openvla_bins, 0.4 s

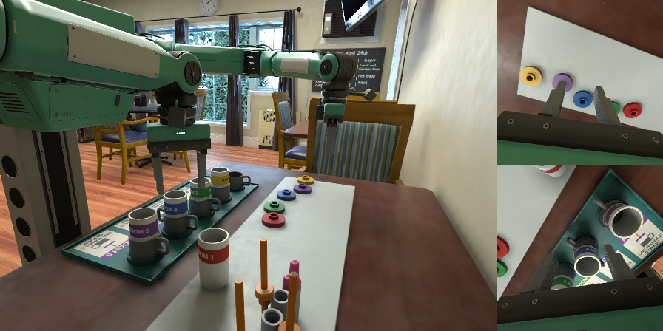R -132 38 550, -2 96 29, -92 10 -39, 69. L 225 -51 778, -2 96 28, -23 27 -93, 42. Base. Camera 326, 2 -96 -28

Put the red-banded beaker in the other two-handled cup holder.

165 144 73 128 128 128 161 128 128 128 128 128 128 97 128 128 128
